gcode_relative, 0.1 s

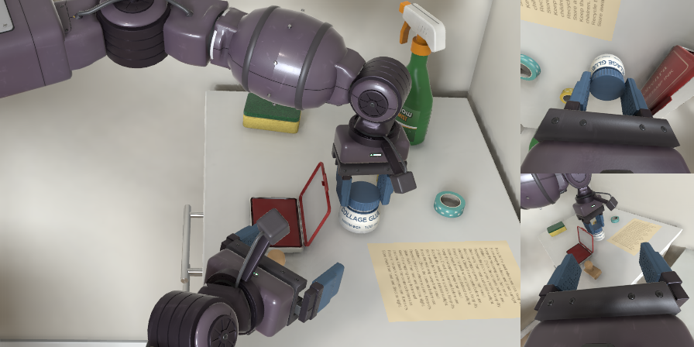R 806 -29 162, 64 75 -18, 76 -65 1, 94. L 935 216 58, 1 -2 -100, -100 -8 -1, 49. Camera 698 -688 816, 7 78 -63, 100 -4 6

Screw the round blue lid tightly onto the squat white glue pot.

T2 G91 G1 X-0.6 Y0.2 Z-0.3 A0.2 B-0.1 C-11.4 S39.2
